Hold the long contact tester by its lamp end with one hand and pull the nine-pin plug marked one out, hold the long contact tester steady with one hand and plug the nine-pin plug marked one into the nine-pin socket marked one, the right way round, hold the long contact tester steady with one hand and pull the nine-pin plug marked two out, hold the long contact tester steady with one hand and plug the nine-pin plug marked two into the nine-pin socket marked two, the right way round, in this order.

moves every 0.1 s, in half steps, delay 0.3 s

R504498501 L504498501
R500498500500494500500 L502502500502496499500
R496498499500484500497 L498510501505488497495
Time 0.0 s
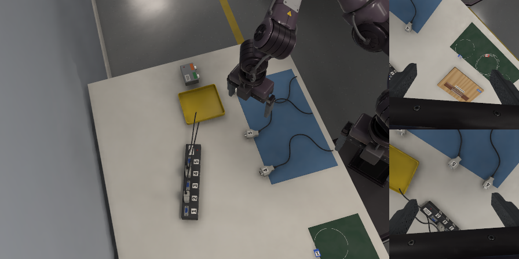C563 R518752399500600500579500438110e554664463 L574710334500600500579500438110e662642351

R486498497500464500500 L489522503512476493500
R477500494500442500500 L480536505522462487489
R467502490500426502497 L469548507532446487500
R464500489500412502494e489492469 L461558509540434489494
R464498489500404500500e488496466 L458562510545430492500
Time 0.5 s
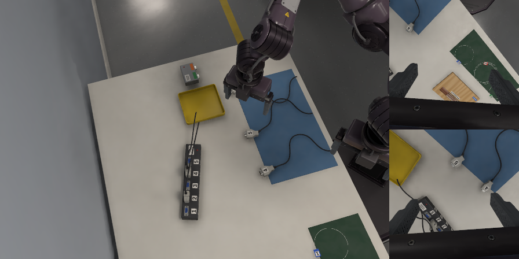C563 R516752398500600500590500456107e554663461 L571714335504600507587500450100e658644348

R463500491500402500496e483502469 L456560510546430499494
R465500493500400502500e483504469 L456560510546428505500
R465498493500400502497e481504469 L454560509547426511494
R465498491500402502500e479506466 L453558505543428519500
R463500491500402500497e481508467 L452556501539428526495
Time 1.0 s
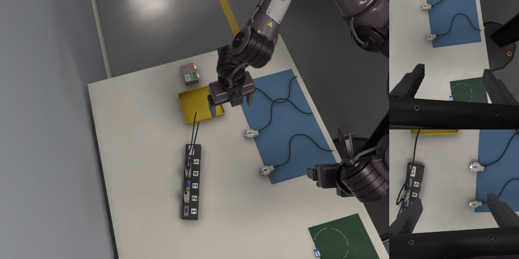C563 R504753395501600500591499541097e552661453 L559731337494588547599500512087e648661322

R465502493500402500500e481510467 L459550498534432529500
R467500492500402500496e481510467 L468538496526442527500
R466498494500402502500e481512469 L478524499517456523500
R466500496498402501497e483510467 L487514501510472517500
R468502494498402500500e486510466 L496506501506486510500
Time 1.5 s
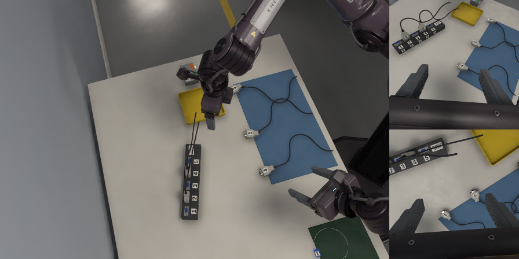C563 R493753393501600500519500598087e547662446 L546747337443560556570499572076e662694292

R471502493500402500497e486510464
R471500491500402502500e486512464 L504498501500500502500
R473498491500402502497e488512466
R477498494500408500500e490510467
R481498495500420500497e489510469
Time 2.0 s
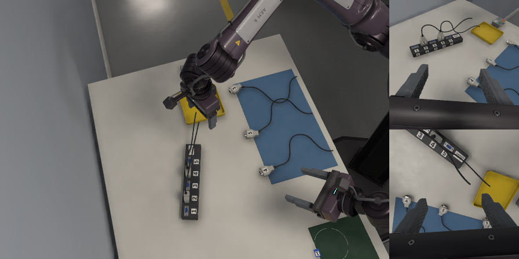C563 R484754391501600500431500572081e543664438 L543750337428550548555499583076e668705288

R483500496500444502500e493508471
R483500496500470502500e495508472
R488500497500488500500
R498498500500496500500
hold
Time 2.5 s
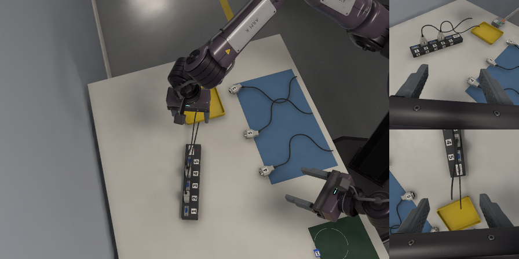C563 R477754389500600500400500509075e541666431 L543750337428550548555500583076e668705288

hold
hold
hold
hold
R506496501 L506498501
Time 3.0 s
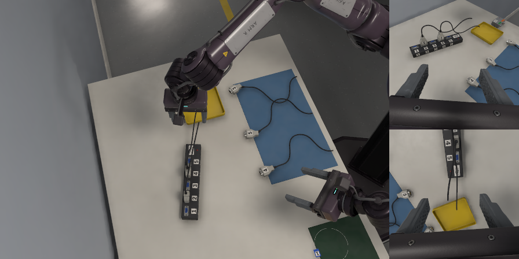C563 R475754389500600500400500506075e541667429 L543750337428550548555500583076e668705288

L506498501
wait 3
R504500501
R504508501e496514493 L504508501e496508501
R504522501e496530493 L504524501e496524501
R504536501e498540491 L504538501e496538501
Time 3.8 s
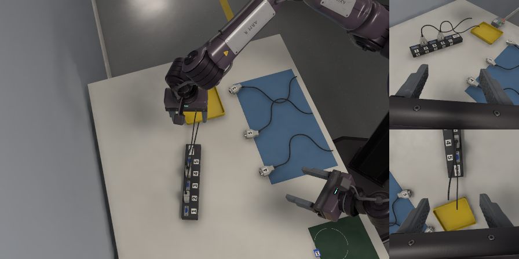C563 R475754389500600500400500506075e541667430 L543750337428550548555500583076e668705288

R504546501e496546491 L502548500e496546501
R504544501e496546493 L502546500e496546501
R504540501e496544493 L504540499e496544501
R504536501e498542491 L504536499e498540501
R504536501e498544491 L504536501e496540501
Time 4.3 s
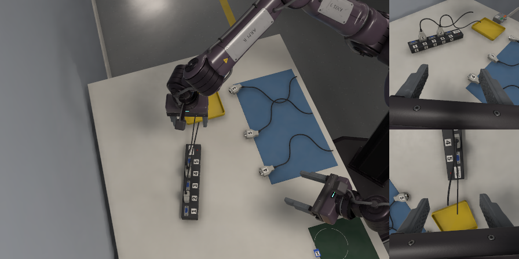C563 R476763389500600500400500506075e540674430 L543759337428550548555500583076e668712288

R504536501e498544491 L504538501e496542501
R503536503e498544491 L502538500e496542501
R504532501e500542492 L502532500e496538501
R502520500e500534490 L504520501e498530501
hold
